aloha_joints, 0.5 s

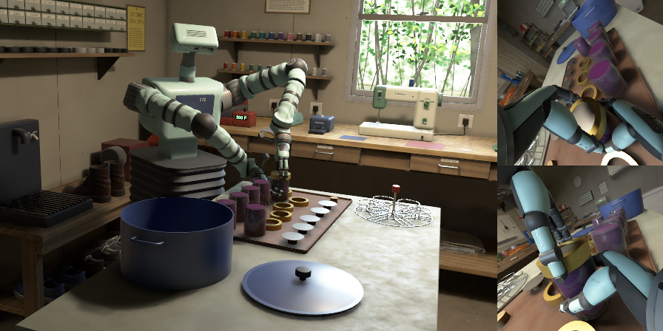R joints 92 -1 -114 76 56 -112 -114, 532 111 44, 79 50 -34, 54 -84 0, 56, tips 13 3 105, 20 71 105, 6 73 105. L joints 119 51 -128 109 -135 26 -105, 523 106 105, 0 0 -100, -86 51 0, 78, tips 13 5 104, 20 -85 106, 5 -85 105. Torso joints 239. Base. Camera 1898 -1203 571, -75 63 -23, 63 77 5
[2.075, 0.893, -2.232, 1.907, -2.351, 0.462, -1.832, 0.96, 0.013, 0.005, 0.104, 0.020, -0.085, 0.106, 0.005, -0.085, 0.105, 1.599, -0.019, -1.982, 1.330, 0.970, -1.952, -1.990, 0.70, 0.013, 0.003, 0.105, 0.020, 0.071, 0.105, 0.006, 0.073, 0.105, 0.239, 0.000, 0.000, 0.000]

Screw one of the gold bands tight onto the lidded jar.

[2.101, 0.816, -2.146, 1.949, -2.396, 0.969, -1.511, 1.00, 0.013, 0.010, 0.104, 0.020, -0.088, 0.105, 0.005, -0.089, 0.105, 1.600, -0.018, -1.982, 1.331, 0.969, -1.949, -1.990, 0.52, 0.014, 0.025, 0.105, 0.019, 0.057, 0.104, 0.005, 0.057, 0.102, 0.240, 0.000, 0.000, 0.000]
